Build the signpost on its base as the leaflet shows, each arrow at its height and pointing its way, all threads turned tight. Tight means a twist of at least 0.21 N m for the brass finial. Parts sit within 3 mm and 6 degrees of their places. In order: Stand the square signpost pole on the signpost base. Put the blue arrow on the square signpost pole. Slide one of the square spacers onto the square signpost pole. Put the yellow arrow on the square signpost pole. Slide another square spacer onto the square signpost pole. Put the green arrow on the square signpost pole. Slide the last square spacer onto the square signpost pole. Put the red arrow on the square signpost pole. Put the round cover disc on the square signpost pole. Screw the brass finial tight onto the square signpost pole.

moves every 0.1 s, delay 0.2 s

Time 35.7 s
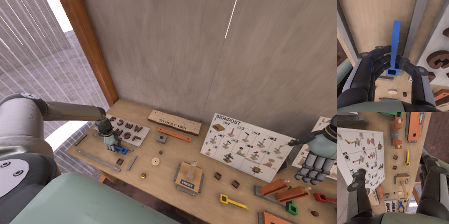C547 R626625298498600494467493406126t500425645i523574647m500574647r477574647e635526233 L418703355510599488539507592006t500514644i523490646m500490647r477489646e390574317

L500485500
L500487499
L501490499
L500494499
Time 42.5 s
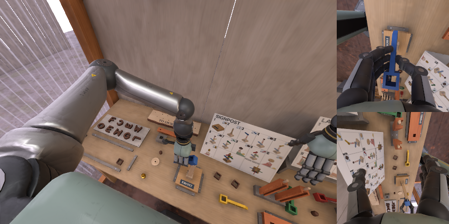C547 R626625298498600494467493406126t500425645i523574647m500574647r477574647e635526233 L521658313508599487538509592006t500512643i523494645m500488647r477491646e449560342

L499531499
L498533499501500500500e508517498
L498533499
L499532500m500522490r500510496
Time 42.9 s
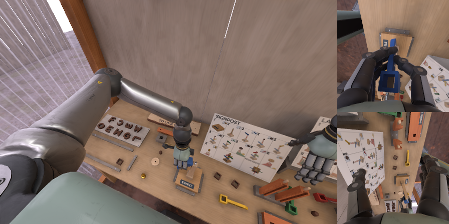C547 R626625298498600494467493406126t500425645i523574647m500574647r477574647e635526233 L521670313507599487538509592006t500509643i523501642m500486648r477490646e451568341

L498526500
L498519500
L499512499
L499509498
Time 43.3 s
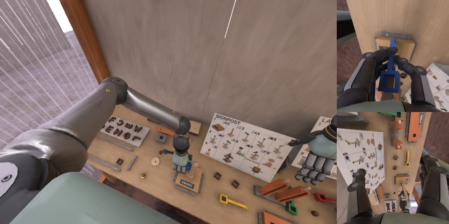C547 R626625298498600494467493406126t500425645i523574647m500574647r477574647e635526233 L521685313507599487538509592006t500509643i523501642m500486648r477491646e453576339

Lt500486493
hold
hold
hold
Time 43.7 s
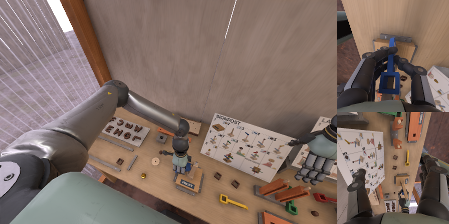C547 R626625298498600494467494406126t500425645i523574647m500574647r477574647e635526233 L521687313508599487538509592006t500509642i523501642m500486648r477490646e454577339

L493497501
L486491504
L479484507
L472479508500500501500
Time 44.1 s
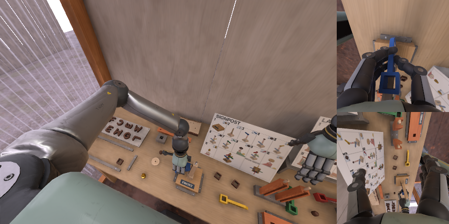C547 R626625298498600494467493406126t500425645i523574647m500574647r477574647e635526233 L520687313508599487538509592006t500509642i523501642m500486648r477491646e452577339

L464484511500502503500t500486494m500523489
L457493513501504506500e480484501
L452499514501506509500e485487500
L452502514502507510500e487493499
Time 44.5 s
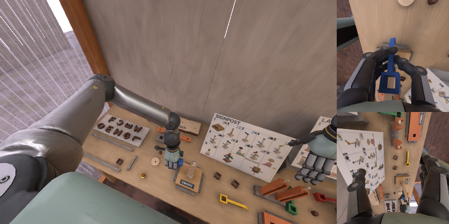C547 R626625298498600494467493406126t500425645i523574647m500574647r477574647e635526233 L506680319504599488540509591006t500510643i523501642m500486648r477491646e439569340

L451505513502507511500e491496499
L450506513503508512500e497495500
L450506514504508513500e499497500
L450506514504509514500
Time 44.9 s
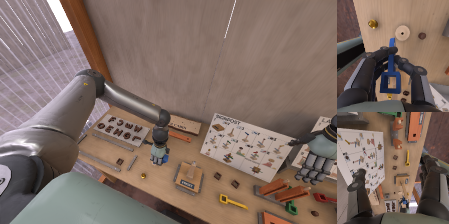C547 R626625298498600494467493406126t500425645i523574647m500574647r477574647e635526233 L487681325490599491546513588006t500510643i523501642m500486648r477491646e434567340

L451506513504509514500
L450507513505509514500
L450507513506509514500
L450507513506509514500e505506500
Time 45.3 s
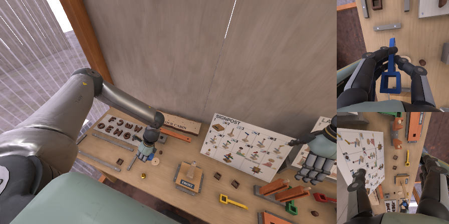C547 R626625298498600494467493406126t500425645i523574647m500574647r477574647e635526233 L466684332470595499554518582006t500510643i523501642m500486648r477491646e433566340

L450506513507510514500e506507500
L450506513507510513500e503509499
L450507513507509512500e498511498
L450507513508509512500t500486494m500524488r500509496e489518495
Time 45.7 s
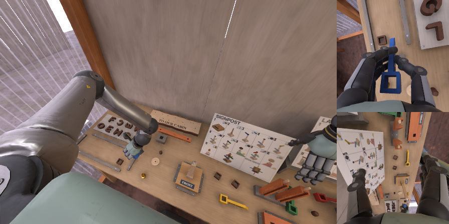C547 R626625298498600494467493406126t500425645i523574647m500574647r477574647e635526233 L444687338452587514562522576006t500510643i523501642m500486648r477491646e433568340

L449506512508509512500e484521493
L449507512508508511500e478522490
L449507512507508510500e470524485
L451508512507508509500e465522482
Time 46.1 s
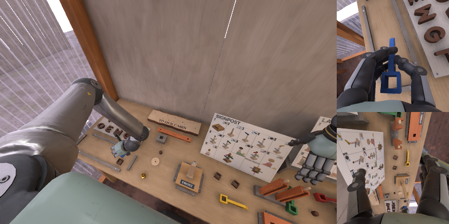C547 R626625298498600494467493406126t500425645i523574647m500574647r477574647e635526233 L422690345440575530567526570006t500510643i523501642m500486648r477491646e429575338

L455508511507507508500e467518482
L460509510506505506500e472514483
L468512508504504504500e480512485
L477514506503504503500e487510489
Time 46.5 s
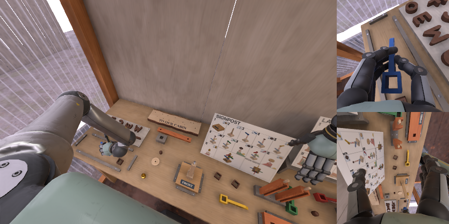C547 R626625298498600494467493406126t500425645i523574647m500574647r477574647e635526233 L400695352435561545571528565006t500510643i523501642m500486648r477491646e412585329

L488514503e493511491
L497512500501501500500e495510493
L500507499e497507495
L500502499e497504496
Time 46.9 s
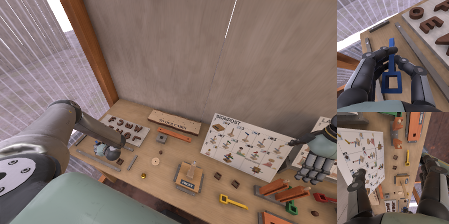C547 R626625298498600494467493406126t500425645i523574647m500574647r477574647e635526233 L391701355434556549572529563006t500510643i523501642m500486647r477491646e408590325

L500500498e497501498
hold
hold
hold
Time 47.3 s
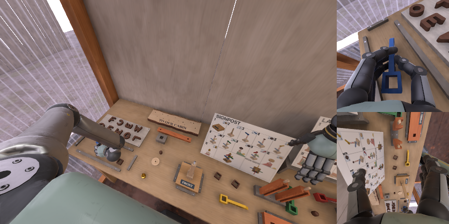C547 R626625298498600494467493406126t500425645i523574647m500574647r477574647e635526233 L391703355434556550572529563006t500510643i523501642m500486647r477491646e407590324

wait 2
L501499499t500486494m500524487r500508497
hold
L501499499
hold
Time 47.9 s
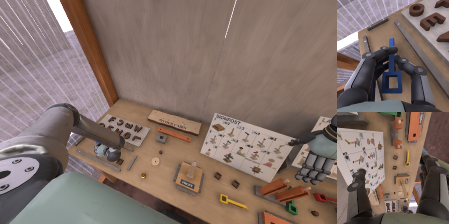C547 R626624298498600494467493406126t500425645i523574647m500574647r477574647e635526233 L392702355434557550572529563006t500511644i523501642m500487647r477491646e406590324

hold
L500503500
L500506500e502506498
L500506500e499506496
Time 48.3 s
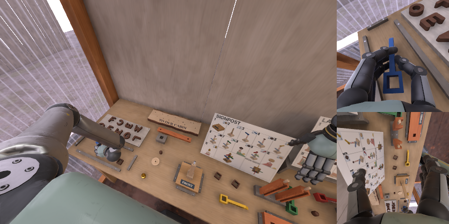C547 R626624298498600494467493406126t500425645i523574647m500574647r477574647e635526233 L392703355434557550572529563006t500511644i523501642m500487647r477491646e407590324

L500504500e498505496
L500503500e499504497
Lt500489496m500517493r500506498e498503497
L500500499t500496499m500506498r500502499
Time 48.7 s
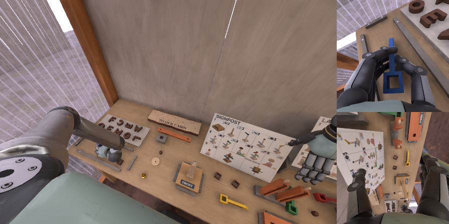C547 R626625298498600494467493406126t500425645i523574647m500574647r477574647e635526233 L392706355434557550572529563006t500511644i523501642m500487647r477491646e406593322

Lt500501500m500499500r500499500
Li500499500
Lt500501499i500498500
Lm500500499r500499499
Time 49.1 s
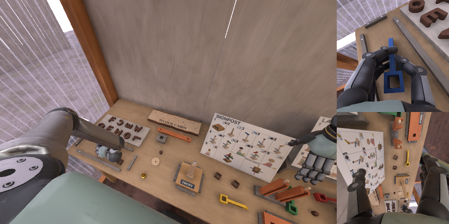C547 R626625298498600494467493406126t500425645i523574647m500574647r477574647e635526233 L392706355434557550572529563010t500513645i523501642m500485648r477490647e406593321

Lt500503499i500496500m500497499r500497499
Lt500507500i500489502m500493499r500492500
Lt500512501i500483504m500491500r500489501
Lt500512501i500482504m500491500r500488501
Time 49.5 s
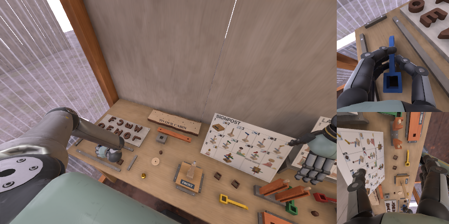C547 R626625298498600494467493406126t500425645i523574647m500574647r477574647e635526233 L392706355434557550572529563013t500514644i523498642m500484647r477488646e406593321

Lt500508501i500484503m500495500
hold
hold
Li500497500
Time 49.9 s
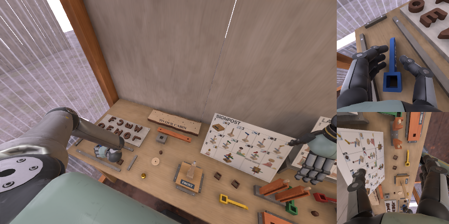C547 R626625298498600494467493406126t500425645i523574647m500574647r477574647e635526233 L392706356434557550572529563033t500526645i523478646m500475647r477476647e405593321

hold
hold
L500490499t500499500i500501500m500501500r500501500
L499480499499499499500t500496499i500502500m500502500r500503499
L495475501491496490500t500499500i500501500r500502500e465463491
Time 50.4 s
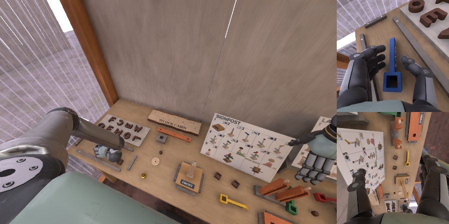C547 R626625298498600494467493406126t500425645i523574647m500574647r477574647e635526233 L392704356434557550572529563033t500526645i523475646m500475647r477475647e405592321

L492475504483493481500t500498500e450450480
L492477506480492474500t500501500e451451472
L493481506479492470500e463463472
L492481507478492469500e475473478
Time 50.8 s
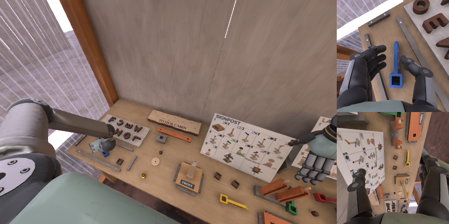C547 R626625298498600494467493406126t500425645i523574647m500574647r477574647e635526233 L390695357443575534573526564030t500524645i523477646m500477647r477477647e392579317

L491482509479492469500
L489483510481492471500
L488484510483493472500
L491493507489495479500
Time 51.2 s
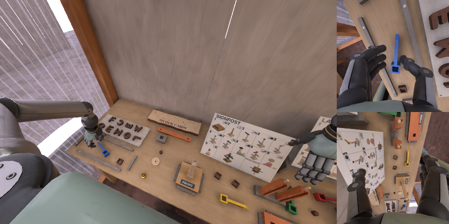C547 R626624299498600494467493406126t500425645i523574647m500574647r477574647e635526234 L386688360480598501574515566031t500525645i523477646m500477647r477477647e380567308

L496506503495497490500
L500510499
L501505498
L500500498500500500500
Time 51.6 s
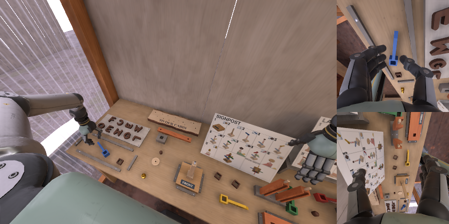C547 R626624298498600494467493406126t500425645i523574647m500574647r477574647e636526233 L384689362504599485572507569031t500525645i523477646m500477647r477477647e385570313

hold
hold
hold
L501508499
L502517498501500500500
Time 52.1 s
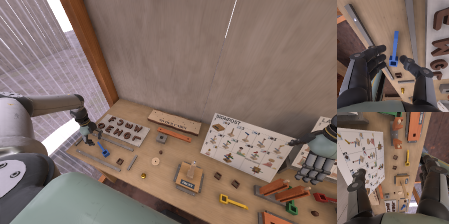C547 R626624298498600494467493406126t500425645i523574647m500574647r477574647e635526233 L384689362504599485572507569031t500525645i523477646m500477647r477477647e386570313

L502522497
L502524497t500499500i500501500m500502500r500502500
L502523497m500501500r500501500
L501520497t500494499i500503500m500503499r500504499
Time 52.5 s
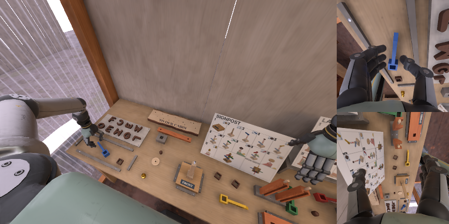C547 R626624298498600494467493406126t500425645i523574647m500574647r477574647e635526233 L385696361505599485572507569031t500525645i523477646m500477647r477477647e388574315

L501515498t500498500i500502500m500501500r500501500
L501510499t500496499m500503499r500503499
L500505498t500500501m500500501r500499500
hold
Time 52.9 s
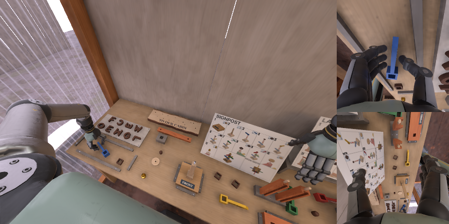C547 R626624298498600494467493406126t500425645i523574647m500574647r477574647e635526233 L385706361505599485572507569026t500522644i523479646m500479646r477480646e393581317

hold
Lt500499500i500501500m500502500r500501500
Lt500495500i500504501m500505500r500504501
Lm500506500
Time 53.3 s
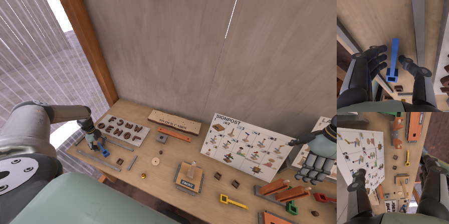C547 R626624298498600494467493406126t500425645i523574647m500574647r477574647e635526233 L385707361505599486572507569026t500522645i523479646m500479647r477479646e393582317

Lt500495500i500505500m500506500r500505500
Lt500495500i500506500m500506500r500506500
Lt500495500i500506500m500506500r500506500
Lt500495500i500506500m500506500r500506500
